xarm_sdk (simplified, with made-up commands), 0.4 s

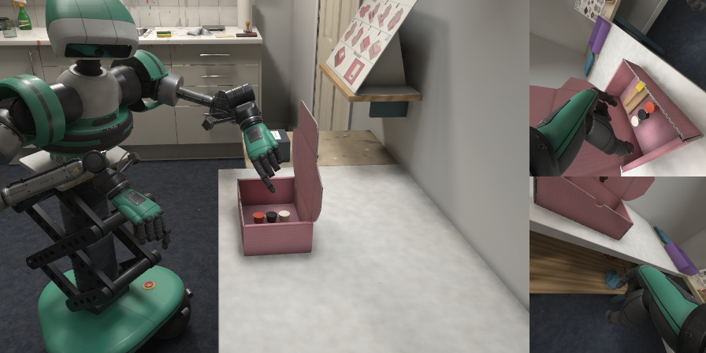R 490 -222 810, 9 0 -100, 99 8 9, 32, tips 15 15 125, 15 79 125, 7 44 74, -10 40 66, -21 39 59. L 663 25 911, 32 23 -92, -59 81 0, 55, tips 15 1 124, 15 -94 125, 6 -43 74, -10 -40 66, -21 -39 59. Base. Camera 1152 -879 1415, -44 79 -43, 87 49 1
right.set_servo_cartesian([489.8, -221.7, 810.2, 174.7, 0.3, 94.7])
right.set_gripper_position(282)
right.move_thumb(15.2, 14.6, 124.6)
right.move_index(15.1, 79.0, 125.4)
right.move_middle(6.5, 44.0, 73.9)
right.move_ring(-10.3, 39.9, 66.1)
right.move_little(-21.1, 39.1, 59.3)
left.set_servo_cartesian([662.7, 25.3, 911.1, -179.7, 23.4, -144.1])
left.set_gripper_position(484)
left.move_thumb(15.3, 0.9, 124.3)
left.move_index(15.2, -94.2, 125.3)
left.move_middle(6.4, -43.3, 74.2)
left.move_ring(-9.7, -40.1, 65.8)
left.move_little(-21.5, -39.3, 59.4)
base.move(0.0, 0.0, 0.0)

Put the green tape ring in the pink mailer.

right.set_servo_cartesian([489.8, -222.1, 809.9, 174.7, 0.3, 94.7])
right.set_gripper_position(286)
right.move_thumb(15.4, 14.1, 124.2)
right.move_index(15.2, 79.0, 125.4)
right.move_middle(6.6, 44.0, 74.0)
right.move_ring(-10.3, 39.8, 66.0)
right.move_little(-21.6, 38.8, 59.5)
left.set_servo_cartesian([603.7, 106.7, 912.0, -180.5, 20.3, -144.4])
left.set_gripper_position(468)
left.move_thumb(15.4, -0.5, 124.3)
left.move_index(15.2, -93.7, 125.2)
left.move_middle(6.4, -43.5, 74.5)
left.move_ring(-9.7, -40.1, 65.9)
left.move_little(-21.5, -39.4, 59.8)
base.move(0.0, -0.1, 0.0)
